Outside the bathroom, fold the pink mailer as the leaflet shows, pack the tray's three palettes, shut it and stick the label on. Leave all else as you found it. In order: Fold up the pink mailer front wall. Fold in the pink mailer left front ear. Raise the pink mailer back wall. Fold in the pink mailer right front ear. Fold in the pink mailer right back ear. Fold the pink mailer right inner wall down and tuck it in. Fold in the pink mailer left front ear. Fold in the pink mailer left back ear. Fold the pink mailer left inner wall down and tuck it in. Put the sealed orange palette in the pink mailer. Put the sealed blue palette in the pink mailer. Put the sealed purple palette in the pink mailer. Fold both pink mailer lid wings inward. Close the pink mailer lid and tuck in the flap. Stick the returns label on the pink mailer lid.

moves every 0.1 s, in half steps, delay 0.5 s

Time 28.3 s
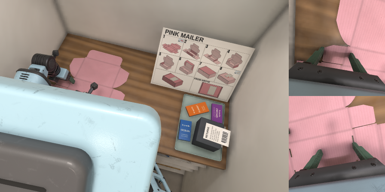C564 R451731345509593535597500475096e505681276 L409732380509598519596497472080e393669294

L521468494
L529468492
L531472492
L533478492
L531486492
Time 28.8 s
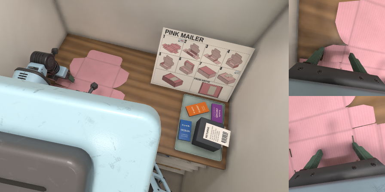C564 R451731345509593535597500475096e505680276 L410727380509598519596497472080e392669294

L529498492
L524512496498500500497
L499526506497500505500
L473534517496498509497
L472524515498498509500
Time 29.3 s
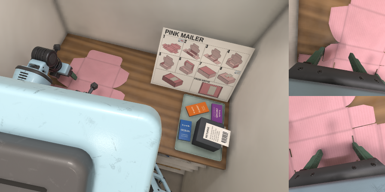C564 R451731345509593535597500475096e505680276 L416719379509598519596496472080e394670293

L489510506499500504497
hold
L500502500500500500497
hold
L500504502500500500497
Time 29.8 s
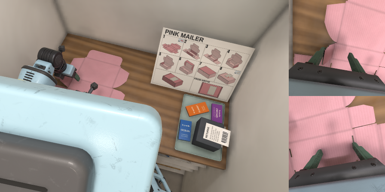C564 R451731345509593535597500475096e505680276 L417723379505598517596500473074e397667295

hold
L500502502500500498497
hold
L498502500498500500497
hold
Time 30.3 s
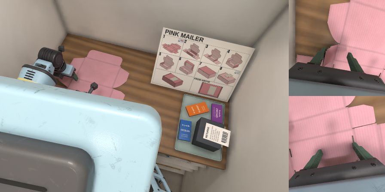C564 R451731345509593535597500475096e505680276 L417723379504598517596501473065e397667295

L500502502500500500497
L500502502
L500502502500500500497
hold
L500502500500500500497
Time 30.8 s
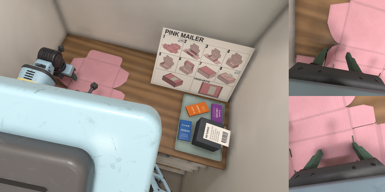C564 R451731345509593535597500475096e505680276 L417723379504598517596500473059e397667295

hold
L498504502500500500497
L498504502
L500502502500500500497
hold
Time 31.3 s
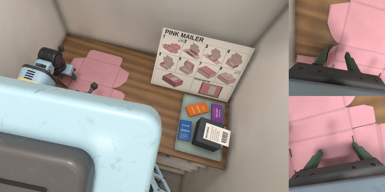C564 R451731345509593535597500475096e505680276 L417723380504598517596501473051e397667295

L500502500498500500497
hold
L500502502500500500497
hold
L498502502500500500497
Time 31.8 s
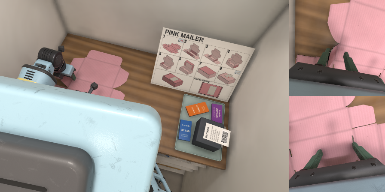C564 R451731345509593535597500475096e505680276 L417723380504598517596501473045e397667295

hold
L500502502500500500497
hold
L500502500500500500497
hold
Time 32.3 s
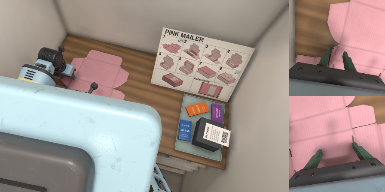C564 R451731345509593535597500475096e505680276 L417723379504598517596501473039e397667295

L498502502500500500497
hold
L500502502500500498497
hold
L500502500498500500497
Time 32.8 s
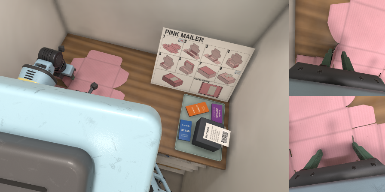C564 R451731345509593535597500475096e505680276 L417723379504598517596501473030e397667295

hold
L500502502500500500497
hold
L498502502500500500497
hold
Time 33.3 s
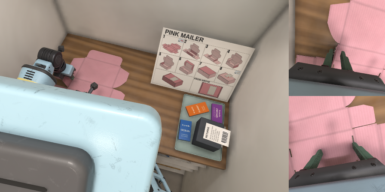C564 R451731345509593535597500475096e505680276 L417723380505598517596500473021e397667295

L500502502500500500497
hold
L500502500500500500497
hold
L498502502500500500497
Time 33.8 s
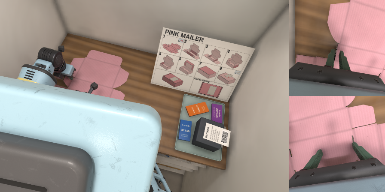C564 R451731345509593535597500475096e505680276 L417723379504598517596500473015e397667295

hold
L498502500500500500497
L497496493502500500500
L494490481506500499500
L492484469509500496508
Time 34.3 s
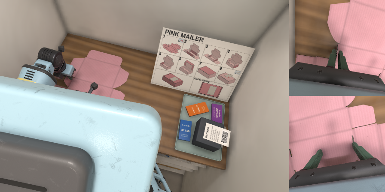C564 R451731345509593535597500475096e505680276 L417723379504598517596501473003e397667295

L493482461507502497500
L494486458505504495500
L494496458505502495500
L494502456507502495508
L493510454507502497500
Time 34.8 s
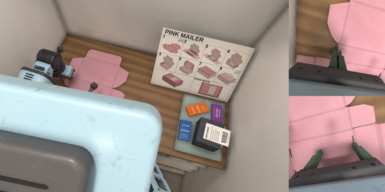C564 R451731345508594534597500476096e505681276 L416723378504598521597501474002e394672292

L492518457507502497500
L494524458506502497500
L493530463506502497500
L496532468506502497500
L498524480
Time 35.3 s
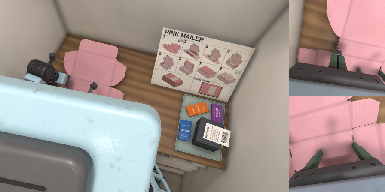C564 R451731345508594534597500477096e505680276 L413719369507595531597501474003e386684280

hold
hold
L502510498498502498500
hold
hold
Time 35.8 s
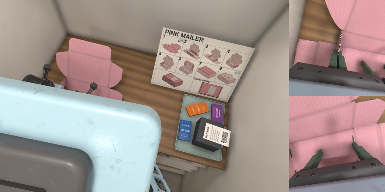C564 R451731345508594534597500477096e505680276 L411723360509591540597501474003e380692268

hold
L501514494502502500504
L500520490506502499500
L500524488507502497500
L500526488507502497500
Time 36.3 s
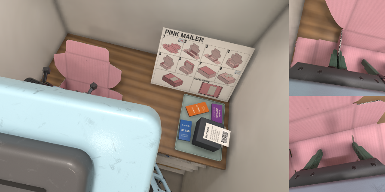C564 R451731345508594534597500477096e505680276 L411724359510591541597501474003e379693267

L502526487506502497500
L502524489506502497500
L502528489506502499500
L502532489504502499500
L502536491500502498500
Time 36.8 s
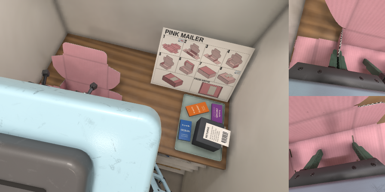C564 R451731345508594534597500477096e505680276 L410726358512588547597501474003e377695261

R508516499495504497494 L503538493
R504480501 L504532497
R503436504497502496494 L504524499492502501504
R497400505500500500494
R500404492499500504494
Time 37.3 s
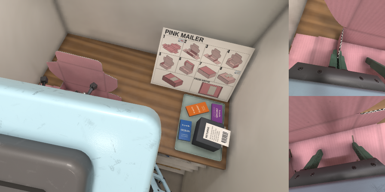C564 R451731345508593535597500477096e505680276 L410729356513582555597501474003e376698255

R513444461500496512494e543518492
R525482430502492522494
R534504412501492526494
R535506406501492528494
R533508404504490530494
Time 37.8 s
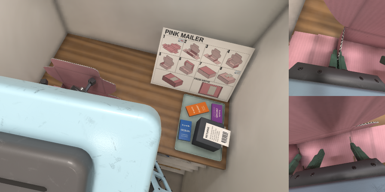C564 R451716344508594534597500476081e506678279 L410731355514582555597501474002e376698254

R534508402502490530494
R536508402502490530494e590538406
R535508404502490530494
R523530427501492524494
R509560460501494518494
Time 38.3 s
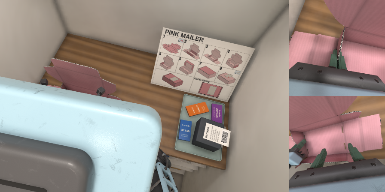C564 R457711327489593536596519481069e523690268 L410731356514582555597501474002e376698254

R494586491500496510494
R487596515499498504494
R501568528496500501494
R525526534494500501494
R539508548492500501494
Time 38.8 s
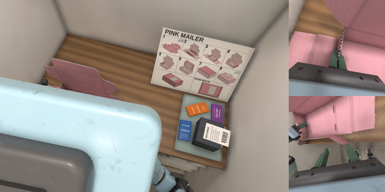C564 R466715301460584536589545491051e547700239 L410731356514582555597501474002e376698254

R546506562494500503494
R543502575497500505494
R527502576499500506494
R505496570500500510494
R488492565500498510494
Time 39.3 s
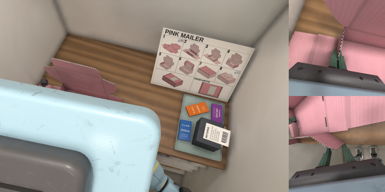C564 R466729304456584532586549491033e549700238 L410731356514582555597501474002e376698254

R471494562500498512494
R459492554501498514494
R447494541498498513495
R436496528498498511496
R430502509496500509497e455500523
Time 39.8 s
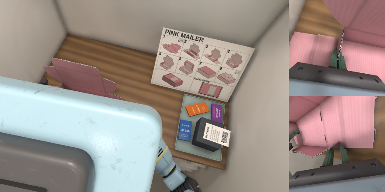C564 R473728318451582528584554489021e550697246 L409731356513582555597501475002e376698254

R429506493493500505497
R439508477492500501500
R451510466492500501500
R470508473
R488504488496500501500
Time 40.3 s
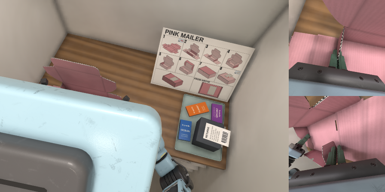C564 R461727330441577526577563490007e540695256 L410731356513582555597501475002e376698254

hold
R500504498498500500500
hold
R500502500
R502502502
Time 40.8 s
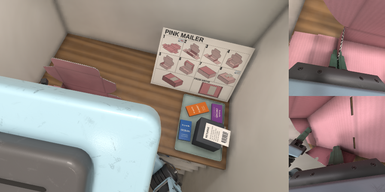C564 R447728325439576522576564486000e531697256 L410731356514582555596501473002e376698254

R530496521502500500500
R569490542506500499500
R591488532510500498500
R596490502510500498500
R594492503504500497500
R591494528497500496500
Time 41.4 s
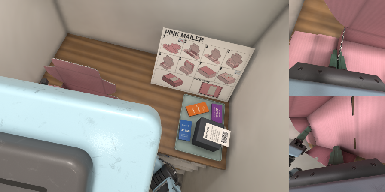C564 R447728325439576521575564486000e531697256 L410731356514582555596501473002e376698254

R588492546495500495500
R589494548495500495500
R580496556495500497500
R566498569495500497500
R540500580
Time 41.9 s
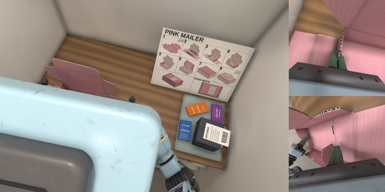C564 R471725330441576526577563489000e546695253 L410731356514582555596501473002e376698254

R514504585500500502500
R468514559501500506500
R429518525501500508500
R430516483
R460508451502500502500
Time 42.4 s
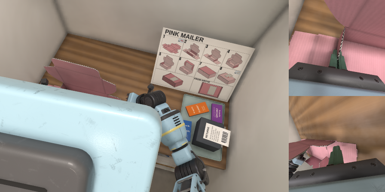C564 R491724346443579523579560487000e554687261 L410731356514582555596501473002e376698254

R473506442508500499500
R466504451514500497500
R453504464517500495500
R445504476519500494500
R440502493522500496500
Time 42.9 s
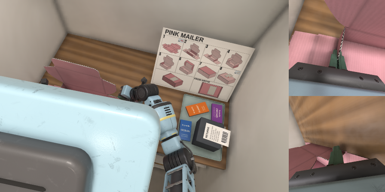C564 R481726352440576523576564488000e543685270 L410731356515582555596501473002e376698254

R442502507522500496500
R447500520519500494500
R453502529515500495500
R462500538514498497500
R475500541510500498500
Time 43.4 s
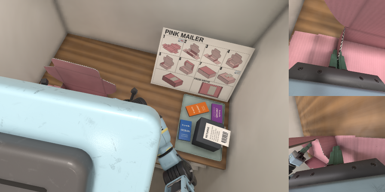C564 R468727342443574537579562498000e542693258 L410731356514582555596501473002e376698254

R487500531506500499500
R498502511
R516502477501502496500
R537502446501504494500e545518457
R565498445499504492500
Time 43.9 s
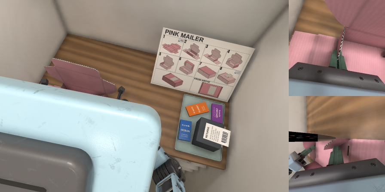C564 R458727349445570546581559507000e534694261 L410731356514582555596501473002e376698254

R589490463497504493500
R600486469494504491500
R599488463492504491500
R596490458490504492500
R597490455490506490500
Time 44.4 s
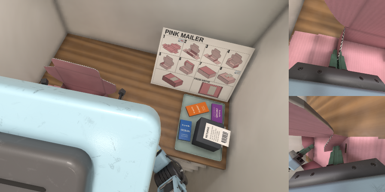C564 R462726344448571548583556507000e536695258 L410731356515582555596501473002e376698254

R597492455492506489500
R593492456492504489500
R566494471
R527498491
hold
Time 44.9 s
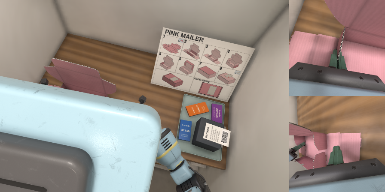C564 R490723332458578546588548499000e560692246 L410731356514582555596501473002e376698254

R498502502
hold
hold
hold
R501502504
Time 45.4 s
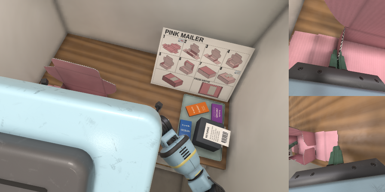C564 R504721325462581544590544496000e570688240 L410731356514582555596501473002e376698254

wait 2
R500502502
hold
R498506502 L502520498
R490512502498502498500 L502512498
R484516501498504500500 L502504498493500495500
L500498498491500483500
L500494498489502472500
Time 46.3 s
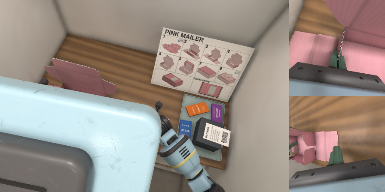C564 R504721325462581544590544496000e570688240 L410731356514582555596501473002e376698254

L498492500490500469500
R492500501 L498496500494500477500
R471498508500498502500 L500500500498500488500
R459490510
R467474508501498504500
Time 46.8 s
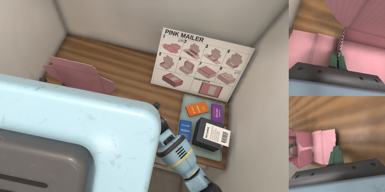C564 R502724326463582544590544494000e568690240 L410730355523583550596489473002e375698255

R481456506
R490446502501498504500
R490448502501498508500 L502506498501500504500
R481466506503494514500 L502510498505500515500
R467486510503492518500e497500505 L502514500507500525500
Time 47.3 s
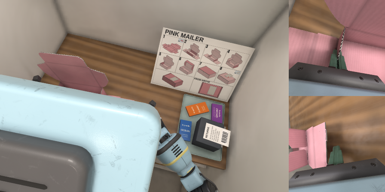C564 R496721327461581544589545495000e564691243 L410729356532582548594479474002e374697255

R454498513506492519500 L504516499507500527500
R444500515503494518525 L504516499507500525500
R430496519499496514500 L502518498
R422494527494496511540 L500520498
R412506531491498506534 L500520498
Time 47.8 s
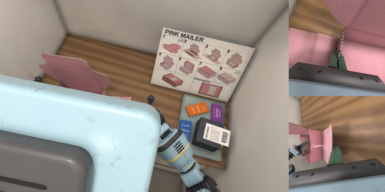C564 R490710329452576544584554500000e563690247 L410731355523583550596489474002e375697255

R414518528490500502531
R425524524489502498500
R444520517491502496500
R471514509
hold
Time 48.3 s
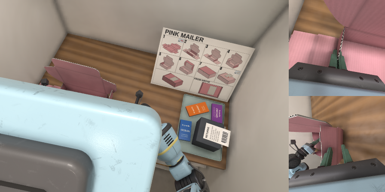C564 R472709334441570540577563502044e550692255 L410731356514582555596501474002e376698254

hold
hold
hold
R495524505494502491505 L500510500486500503500
R491544506489504484500 L500500500481500506500
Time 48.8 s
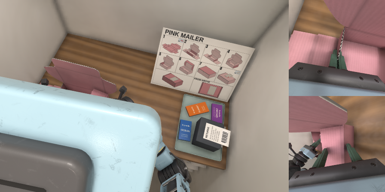C564 R460713338443574537578562497061e539693261 L410731356514582555596501474002e376698254

R491540504488506480494 L500498500485502505500
R496524501490506478500 L500502500492502501500
R495516497490506478494
R497516496490506479500
R498512498492502489497
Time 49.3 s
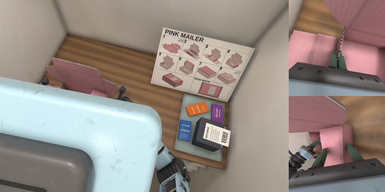C564 R459716338446577535581559495066e538693261 L410731356513585552597501474002e376698255

R498508498495500497500
hold
R498506498500500500500
hold
R498506498500500498494
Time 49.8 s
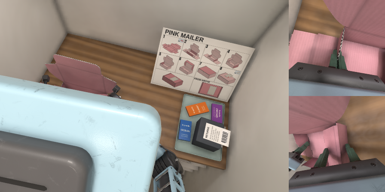C564 R459721338464588530590542486052e532690267 L410730356512587548597501474002e377696258

R500510498500502490500
R500514498502504479492
R502516498504506477500
R500512498506506478500
R502512498506504480500
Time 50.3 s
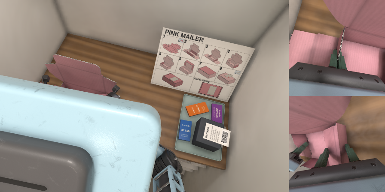C564 R459722338465589529590540485047e531690267 L410730356512587548597501474002e377696258

R504510497506504480497
R506512501506506480500
R507512505506506478500
R507512507508508478500
R508510509510508478500
